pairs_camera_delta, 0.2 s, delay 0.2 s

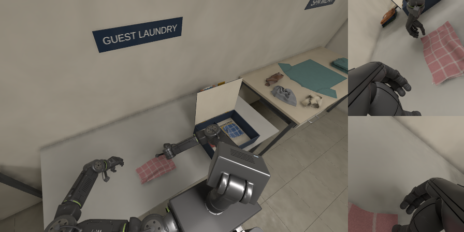R -60 266 1174, -4 64 76, -11 -76 64, 26, tips 12 20 105, 18 58 105, 3 59 105, -11 59 102, -23 61 92. L -341 317 969, -4 63 77, -60 60 -53, 34, tips 13 -16 105, 18 -63 105, 3 -63 105, -10 -63 102, -23 -64 91. Base. Camera 1116, 5 -64 -77

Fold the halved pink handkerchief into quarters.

R: position x=-3 y=+16 z=+20 rotation rx=+0.2 ry=+0.2 rz=+0.6 grip=+1 thumb thumb_x=+0 thumb_y=+0 thumb_z=+0 index index_x=+0 index_y=+0 index_z=+0 middle middle_x=+0 middle_y=+0 middle_z=+0 ring ring_x=+0 ring_y=+0 ring_z=+0 little little_x=+0 little_y=+0 little_z=+0 | L: position x=+0 y=+0 z=+0 grip=+1 thumb thumb_x=+0 thumb_y=+0 thumb_z=+0 index index_x=+0 index_y=+0 index_z=+1 middle middle_x=+0 middle_y=+0 middle_z=+0 ring ring_x=+0 ring_y=+0 ring_z=+0 little little_x=+0 little_y=+0 little_z=+0 | base forward=+0 left=+0 turn_left=+0.0
